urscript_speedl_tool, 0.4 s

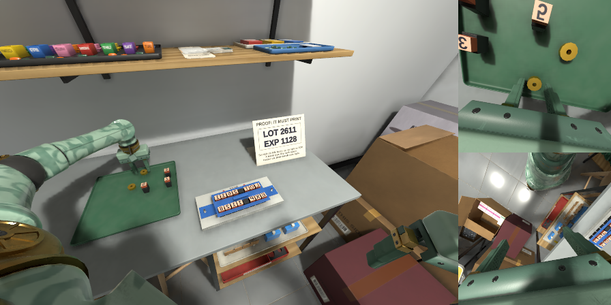R 287 287 51, 0 100 -1, -90 0 43, 110. L -398 512 486, 0 100 0, -94 0 -33, 40. Base. Head 26 40. Camera 1344, 0 64 76, 100 0 0

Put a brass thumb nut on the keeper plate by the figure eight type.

speedl(in_tool([0.000, 0.000, 0.000, 0.00, 0.00, 0.00]), a=5) # right
rq_move(0) # right
speedl(in_tool([0.001, 0.000, 0.024, 0.00, 0.00, 0.00]), a=5) # left
rq_move(162) # left
set_base([0.000, 0.000, 0.000])
set_head([0.00, 0.00])
